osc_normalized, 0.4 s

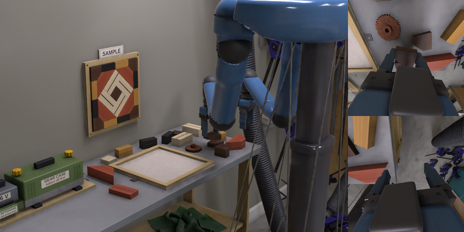R 394 -389 73, 1 -1 -100, 21 -98 1, 94. L 431 -150 82, -1 0 -100, -22 -98 0, 56. Base. Camera -868 1646 852, 61 -73 -30, -76 -64 0

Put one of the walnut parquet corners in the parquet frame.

[0.000, 0.000, 0.000, 0.000, 0.000, 0.000, -1.00, -0.101, 0.239, 0.003, -0.011, -0.005, -0.439, 0.01, 0.000, 0.000, 0.000]
